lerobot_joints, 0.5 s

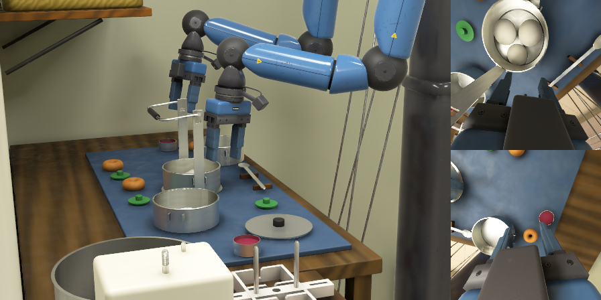R joints 21 -2 110 11 -98 -43, 448 -314 143, 23 11 -97, 42 -91 0, 58. L joints -27 4 98 -3 -95 -43, 445 44 103, 12 0 -99, -93 -35 -11, 57. Torso joints 843. Base. Camera 905 1519 523, -29 -92 -26, -95 30 -1
{"right_j1.pos": 21.2, "right_j2.pos": -1.6, "right_j3.pos": 110.1, "right_j4.pos": 10.9, "right_j5.pos": -97.9, "right_j6.pos": -43.4, "right_grip.pos": 62, "left_j1.pos": -26.9, "left_j2.pos": 3.8, "left_j3.pos": 97.7, "left_j4.pos": -3.3, "left_j5.pos": -95.4, "left_j6.pos": -42.9, "left_grip.pos": 61, "t1.pos": 842.8, "forward.pos": 0.0, "left.pos": 0.0, "turn_left.pos": 0.0}

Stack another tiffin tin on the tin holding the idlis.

{"right_j1.pos": 21.2, "right_j2.pos": -1.8, "right_j3.pos": 110.3, "right_j4.pos": 10.8, "right_j5.pos": -97.9, "right_j6.pos": -43.4, "right_grip.pos": 62, "left_j1.pos": 3.4, "left_j2.pos": 5.9, "left_j3.pos": 93.7, "left_j4.pos": 21.0, "left_j5.pos": -93.4, "left_j6.pos": -75.2, "left_grip.pos": 32, "t1.pos": 842.8, "forward.pos": -0.1, "left.pos": 0.0, "turn_left.pos": 0.0}
